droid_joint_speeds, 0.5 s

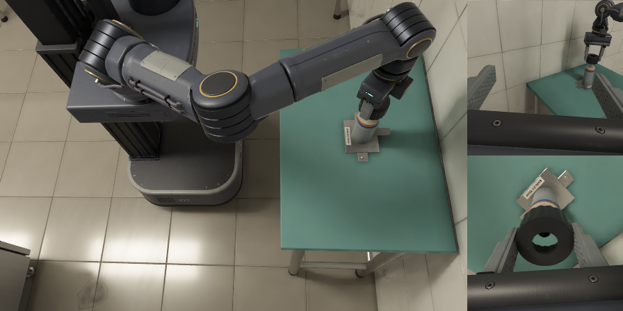R joints 30 61 64 62 109 -91 -116, 605 -269 979, 0 0 -100, 65 76 0, 57. L joints 48 -23 -8 143 75 79 43, 315 237 1180, 81 -58 -7, -58 -81 -3, 110. Torso joints 542. Base. Camera 399 -706 1721, -11 39 -91, 99 3 -11

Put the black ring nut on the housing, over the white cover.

[0.05, 0.10, -0.06, 0.08, -0.06, 0.14, 0.04, 0.50, 0.00, 0.00, 0.00, 0.00, 0.00, 0.00, 0.00, 0.00, 0.000, 0.000, 0.000, 0.000]
